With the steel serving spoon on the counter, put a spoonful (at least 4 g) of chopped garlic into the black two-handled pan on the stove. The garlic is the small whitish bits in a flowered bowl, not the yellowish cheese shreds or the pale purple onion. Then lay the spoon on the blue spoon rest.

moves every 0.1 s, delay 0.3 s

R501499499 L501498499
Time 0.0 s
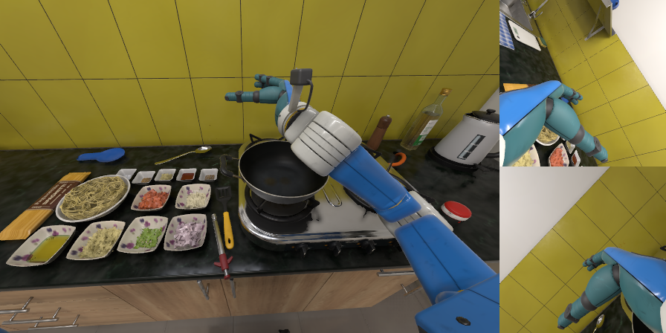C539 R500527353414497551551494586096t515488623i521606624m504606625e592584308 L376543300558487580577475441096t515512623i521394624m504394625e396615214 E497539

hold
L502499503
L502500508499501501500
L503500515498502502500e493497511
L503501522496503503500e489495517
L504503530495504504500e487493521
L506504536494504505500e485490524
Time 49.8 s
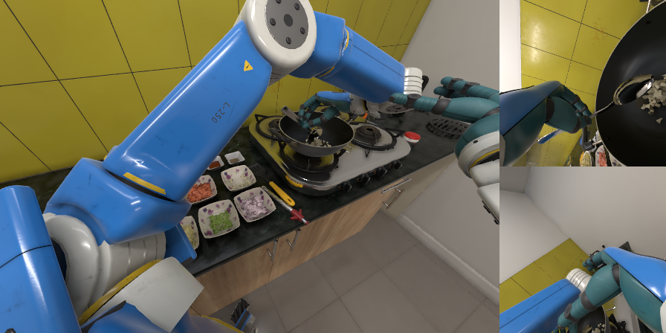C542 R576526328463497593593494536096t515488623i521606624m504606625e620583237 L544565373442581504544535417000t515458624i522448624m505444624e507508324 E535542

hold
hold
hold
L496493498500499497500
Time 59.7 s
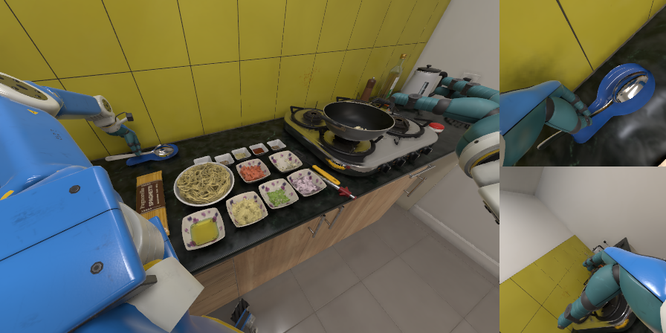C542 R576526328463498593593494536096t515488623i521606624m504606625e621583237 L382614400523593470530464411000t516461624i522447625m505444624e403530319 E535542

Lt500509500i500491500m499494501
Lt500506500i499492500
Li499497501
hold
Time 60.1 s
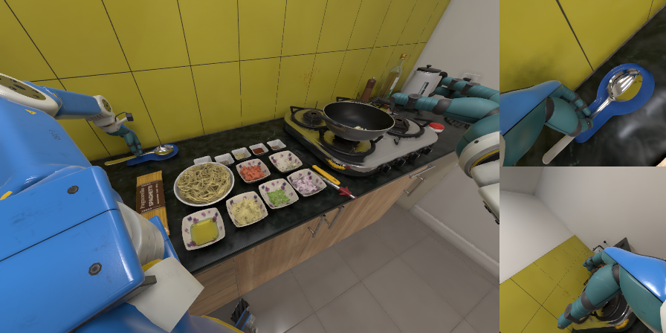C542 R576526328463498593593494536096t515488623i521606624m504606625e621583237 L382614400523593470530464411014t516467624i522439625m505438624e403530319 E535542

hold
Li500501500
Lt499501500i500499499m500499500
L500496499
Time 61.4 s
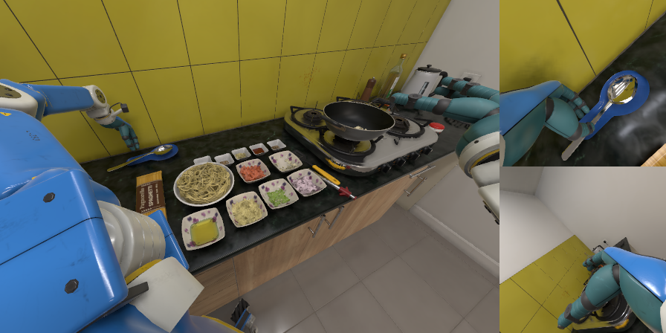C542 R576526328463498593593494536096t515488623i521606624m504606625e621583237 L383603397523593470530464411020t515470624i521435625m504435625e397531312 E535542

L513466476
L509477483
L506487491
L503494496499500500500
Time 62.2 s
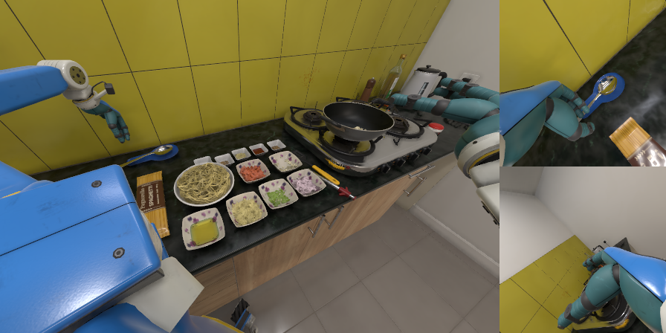C542 R576526329464498593593494536096t515488623i521606624m504606625e621583237 L389586385522593470530464412020t515470624i521435625m504435625e389529294 E535542

hold
L500499499
hold
hold
L501498499
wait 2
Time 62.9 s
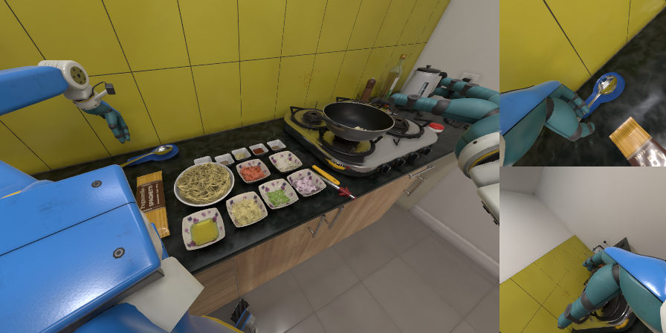C542 R576526329463498593593494536096t515488623i521606624m504606625e621583237 L389586385522593470530464412020t515470624i521435625m504435625e389529295 E535542

hold
hold
hold
hold
hold
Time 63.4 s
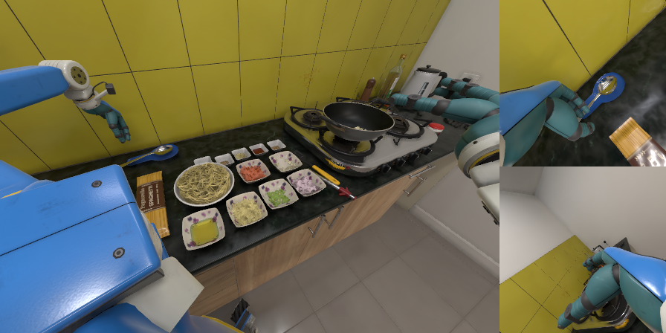C542 R576526329463498593593494536096t515488623i521606624m504606625e621583237 L389586385522593470530464412020t515470624i521435625m504435625e390529295 E535542

hold
hold
hold
hold
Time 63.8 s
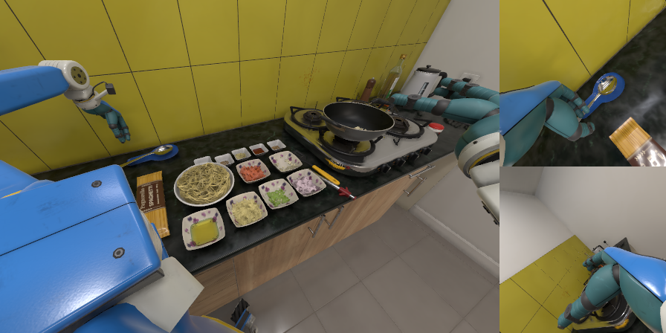C542 R576526329464498593593494536096t515488623i521606624m504606625e621583237 L389586385522593470530464412020t515470624i521435625m504435625e390529295 E535542

done
